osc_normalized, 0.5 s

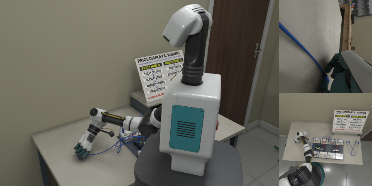R 548 -216 1, 61 22 -76, -35 94 -1, 9, tips 17 30 106, 18 64 107, 7 44 74, -10 40 66, -21 39 60. Base. Camera -63 786 899, 25 -87 -42, -96 -28 2

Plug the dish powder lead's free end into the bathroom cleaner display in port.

[-0.001, 0.000, -0.004, 0.000, 0.000, 0.000, 0.99, -0.001, 0.025, 0.000, 0.007, -0.046, 0.007, 0.000, 0.000, 0.000, 0.000, 0.000, 0.000, 0.000, 0.000, 0.000, 0.000, 0.000, 0.000]
